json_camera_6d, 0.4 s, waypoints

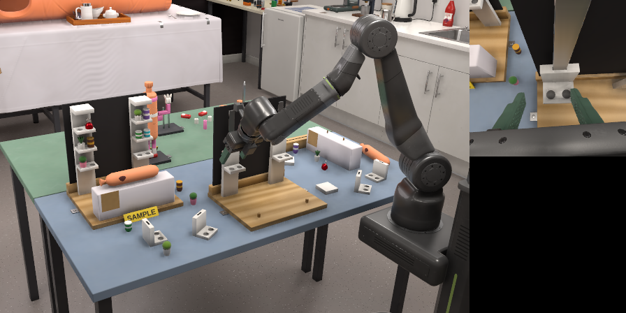R -4 2 1684, -34 55 76, 82 -22 53, 66. Base. Camera 1607, 3 -92 -40
{"arm": {"position": [-0.004, 0.002, 1.684], "rotation": [-0.458, -0.804, 0.380, 0.821, -0.218, 0.527], "gripper": 0.066}, "base": [0.000, 0.000, 0.000]}

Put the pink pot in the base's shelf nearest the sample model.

{"arm": {"position": [-0.070, 0.035, 1.668], "rotation": [-0.585, -0.703, 0.404, 0.744, -0.266, 0.613], "gripper": 0.066}, "base": [0.000, 0.000, 0.000]}
